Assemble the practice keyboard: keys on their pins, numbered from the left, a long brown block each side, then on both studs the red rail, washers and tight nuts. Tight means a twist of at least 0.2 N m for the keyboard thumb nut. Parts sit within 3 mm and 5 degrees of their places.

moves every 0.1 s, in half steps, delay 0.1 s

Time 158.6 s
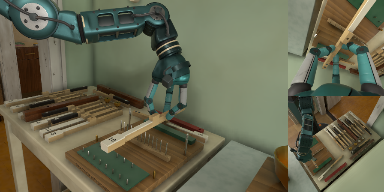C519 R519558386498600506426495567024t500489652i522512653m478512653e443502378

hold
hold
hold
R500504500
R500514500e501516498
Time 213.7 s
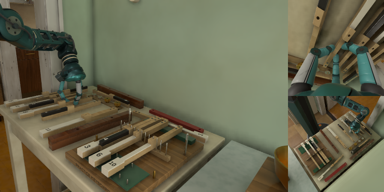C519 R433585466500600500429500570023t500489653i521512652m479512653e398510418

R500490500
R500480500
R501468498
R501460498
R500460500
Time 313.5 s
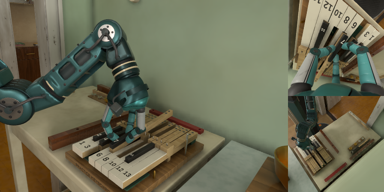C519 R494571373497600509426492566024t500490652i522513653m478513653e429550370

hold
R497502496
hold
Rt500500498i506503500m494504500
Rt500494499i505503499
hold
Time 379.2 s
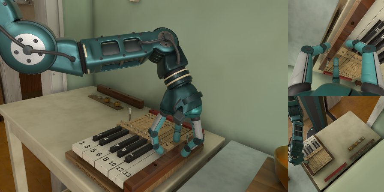C519 R524572367500600503426498567052t500475653i533519653m466520653e449514354

hold
hold
hold
R500472500t500499500i495497500m505497500
R497442505499500502500i491495500m510494500
R489428528495494504500i490494500m511494500
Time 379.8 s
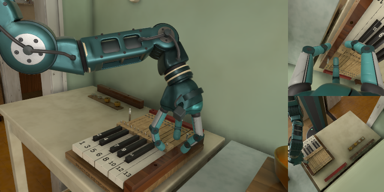C519 R524567367500600503426498567047t500476653i530517652m468519653e449514354

R480426553494486506500t500502499i498499499m502499499
R470432579494478506500t500507497i493496496m507496496
R461444595496472507500t500501500i499500500m501499500
R456456604499468506500t500504499i493496499m508495498
R455464606500466504500t500507497i488493496m513493496
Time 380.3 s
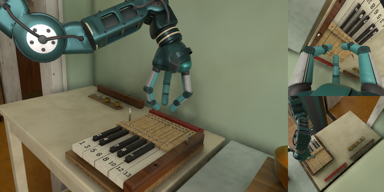C519 R515549388495600498413497550031t500479651i521512651m478513652e449510365

R454468607501466503500t500511495i484491493m516491493
R454474607501464503500t500494502i504502502m497502502
R454476607501462503500
R453476606502462501500
R452478608503460499500
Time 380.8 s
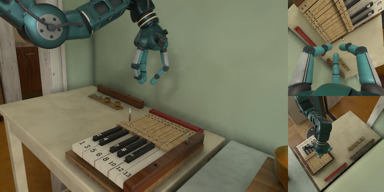C519 R504542415494600496402495521027t500477652i518511651m481511651e445506377

R450478607502460497500
R451478605502460497500
R451478605502460497500
R450478607505458496500
R448478606506458494500
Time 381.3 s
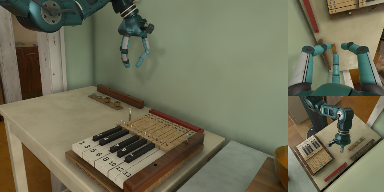C519 R490536444498600495402498482032t500475653i521512652m479512652e439499391

R446478605506458494500
R447478603507460492500
R448478602508460490500
R450480598510460490500
R455480589512464491500
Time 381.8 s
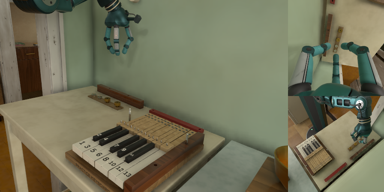C519 R475530476507600503418508443032t500475653i521512652m479512652e430487405

R459482578511470492500
R466486566511476492500
R475490550510480494500
R485494526506488497500
R495496509
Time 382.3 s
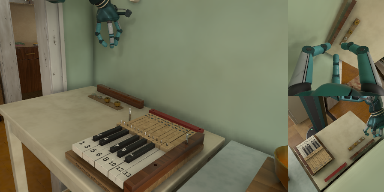C519 R467526491512599512432517428032t500475653i521512652m479512652e426480410

hold
hold
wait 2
R501500498
hold
hold
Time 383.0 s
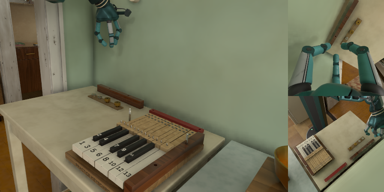C519 R467526492512598513433517428032t500475653i521512652m479512652e426480410

R501500498
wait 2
R500502500
R500510500e500506500
R500520500e500518500
R500532500e500530500
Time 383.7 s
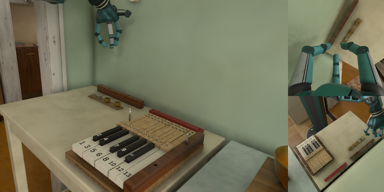C519 R467529492512598513433517428032t500475653i521512652m479512652e426482410

R500542500e500536500
R500544500e500536500
R500538500e500534500
R500534500e500534500
R500534500e500536500
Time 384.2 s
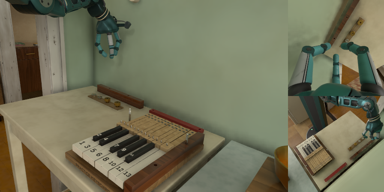C519 R467540492512598513433517428032t500475653i521512652m479512652e426492410

R500536500e500538500
R500538500e500538500
R500538500e500538500
R500536500e500538500
R499538497e500540500
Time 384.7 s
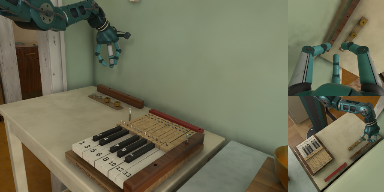C519 R467550492512598513433517428032t500475653i521512652m479512652e426502410

R499534497e500536500
R500530500e502530501
R500530500e501532503
R500536500e500536500
R500536500e500536500
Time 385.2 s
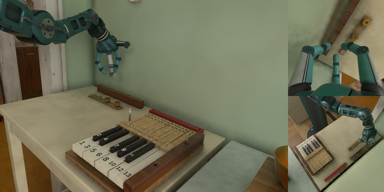C519 R467559492512599513433517428032t500475653i521512652m479512652e426512410

R500536500e500536500
R500534500e500536500
R500536500e500536500
R500534500e500536500
R500536500e500536500
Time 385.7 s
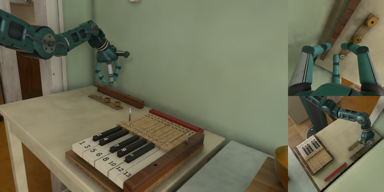C519 R467569492512598513433517428032t500475653i521512652m479512652e426521410

R500534500e500536500
R501526498e502536501
R500512500e502524501
R500504500
hold
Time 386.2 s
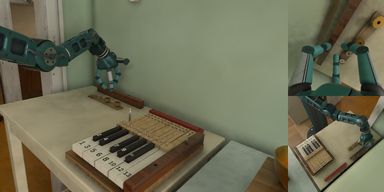C519 R467575492512598513433517428032t500475653i521512652m479512652e426529410

hold
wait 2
Rt500491500i496498500m504498500
hold
Rt500491500
Rt500496500
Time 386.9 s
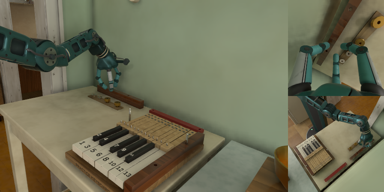C519 R467575492512598513433517428033t500468653i518511652m482511652e426529410

hold
hold
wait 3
R504506505
R507512508
R507516508
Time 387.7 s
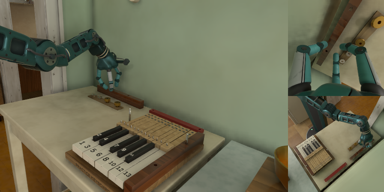C519 R467576492512599513433517428033t500465653i517510652m483510652e426526411

R506520506
R505520503
R502518501
R500510500
hold
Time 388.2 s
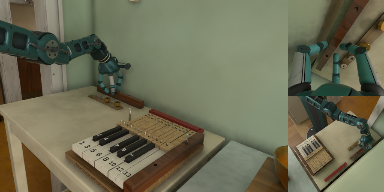C519 R468581493512599513433517428033t500465653i517510652m483510652e427524411

hold
hold
Rt500507501
hold
Rt500508501
Rt500508500
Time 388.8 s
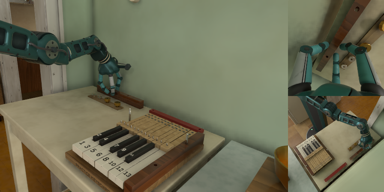C519 R468581493512598513433517428030t500470654i517510652m483510652e427524411

Rt500508500
Rt500509500
Rt500510499m501499501
Rt500513497i499499501
R498502499t500518493m503499501
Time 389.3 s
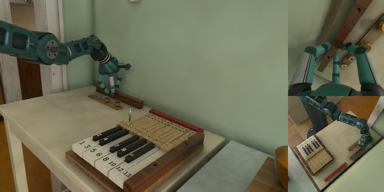C519 R468581493512598513433517428027t500476656i518510652m482510653e427524411

Rt500519491i498499500m503498499
Rt500519491i497498499m505497498
hold
hold
R500498500
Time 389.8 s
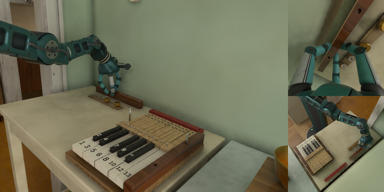C519 R468581493512598513433517428026t500477655i518510653m482511654e427524411

R500488500e499482502
R500474500e499466502
R500460500i498499498e499458502
R499454497e500456500
R500444500e500454500
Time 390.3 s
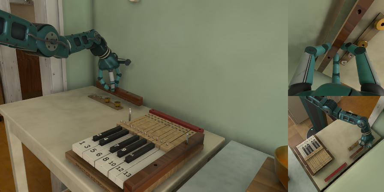C519 R468573493512599512433517428027t500478654i519511653m482511654e427516411

R500440500i497498497e500454500
R500446500i495497497e500454500
R500450500i493496497e500454500
R500452500e500454500
R501454498e500456500
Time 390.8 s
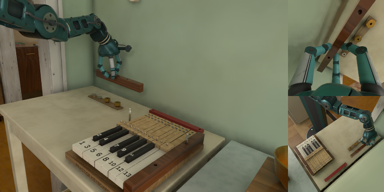C519 R468560493512599513433517428027t500478654i519511652m482511654e427506411

R501456498e500456500
R500456500e500454500
R498456499e499456502
R498452499e500456500
R498454499e500454500
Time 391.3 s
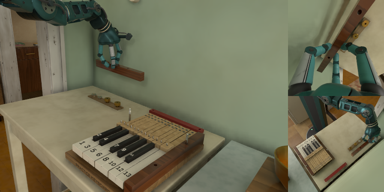C519 R468546493512599513433517428027t500478654i519511653m482511654e427491411

R500456500e500454500
R501456498e500456500
R501456498e500456500
R500454500e500454500
R500456500e499454502
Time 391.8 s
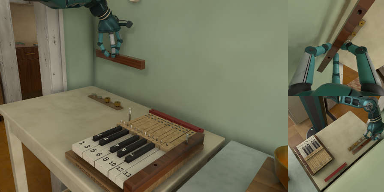C519 R468535493512599513433517428027t500478654i519511653m482511654e427479411

R498462499e500456500
R498474499e500462500
R499486497
R501494498
hold
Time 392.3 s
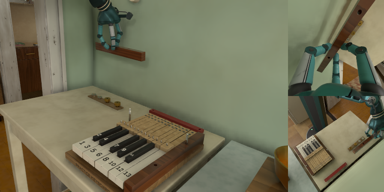C519 R468529493512598513433517428027t500478654i519511653m482511654e427472411

hold
hold
hold
R499484493501508503500
R501472482503520506500
R506478460503534511500
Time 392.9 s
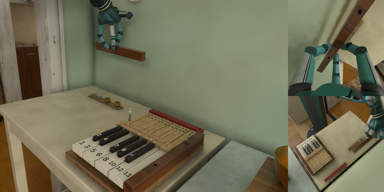C519 R468528493511599513431517430027t500478654i519511653m482511654e427473411

R513494436500546512500
R520508415496554511500
R523516401492556510500
R523522396490556506500
R524526394489554503500
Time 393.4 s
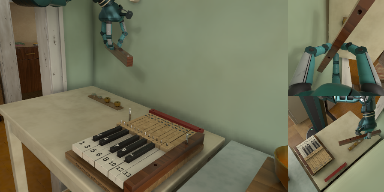C519 R473527472506599508405508470027t500478654i519511653m482511654e428490402

R524526394492552502500
R523528392493552501500
R523530392493552501500
R524530394493550501500
R524532394493550501500
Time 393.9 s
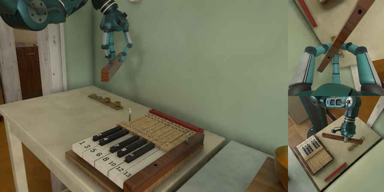C519 R479535443506600500402506518027t500478654i519511653m482511654e429502390

R523536396494548499500
R522540398495546497500
R521542404495544497500
R518544418495538497500
R514550433497530496500
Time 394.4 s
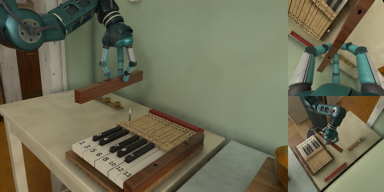C519 R485546416506600494419509557027t500478654i519511653m482511654e430511378

R508552456500520496500
R502546476502510497500
R500528491501504498500
hold
R500498500
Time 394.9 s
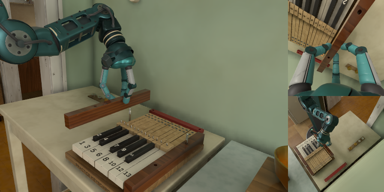C519 R487557407508599493427510568027t500478654i519511653m482511654e429515372

hold
hold
R500504500
R500508500
R500510500
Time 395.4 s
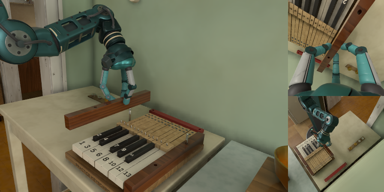C519 R487558407508599493427511568027t500478654i519511653m482511654e429515372

R502508501497500501500
R500508500
R500508500500500500500
R498510499
R498510499
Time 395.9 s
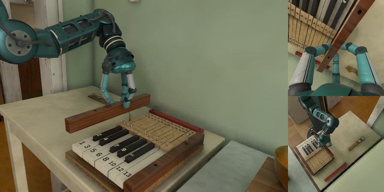C519 R487560407508599493427511568027t500478654i519511653m482511654e429515373

R500506500
hold
hold
hold
R499504497
R499512497
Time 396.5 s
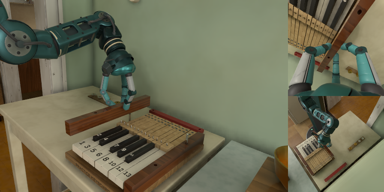C519 R487562407508599493427511568027t500478654i519511653m482511654e429515372

R500516500
R500516500502500501500
R502516501503500504500
R503514499503500504500
R503510499
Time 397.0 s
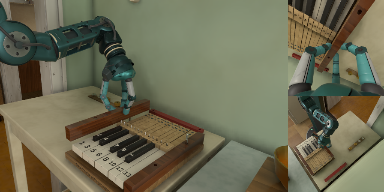C519 R487566407507600494427509568027t500478654i519511653m482511654e429516372

R501508498500498500500
R498506499500496500500
R498506499
R500506500500498500500
R500506500
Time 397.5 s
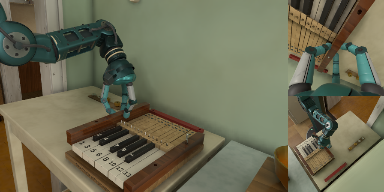C519 R487568407506600494426508567027t500478654i519511653m482511654e429516371

R500508500
R500510500
R500510500499500502500
R500508500
R500504500499500502500
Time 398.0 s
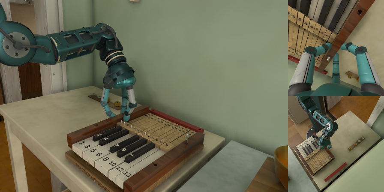C519 R487571407506600494426508566027t500478654i519511653m482511654e429516371

hold
hold
Rt500494498i505503499m494503500
hold
Rm495503499
